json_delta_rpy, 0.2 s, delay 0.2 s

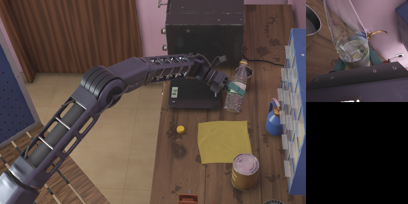R 214 939 105, 87 36 -35, 45 -27 85, 59. Camera 1025 -17 1513, -55 36 -76, 63 77 -8

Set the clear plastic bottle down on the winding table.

{"arm": {"position": {"x": 1.4, "y": -6.9, "z": 5.9}, "rotation": {"roll": 6.6, "pitch": 3.7, "yaw": -0.3}, "grip": 0.49}}
